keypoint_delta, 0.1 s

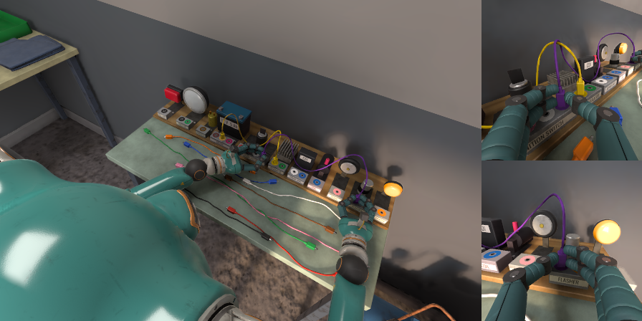R 395 672 408, 37 10 92, 92 -11 -36, 7, tips 0 -12 144, 12 11 146, -12 13 146. L 103 672 583, 92 9 39, 37 16 -91, 7, tips 0 12 144, 12 -12 146, -12 -13 147. Base. Camera 729, 4 77 64, 100 -5 0

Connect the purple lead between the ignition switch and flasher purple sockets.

R498499494493503504509501498t500495501i500506501m500503500 L494499497504503493498501508t500506501i500496500m500497499 B500500500
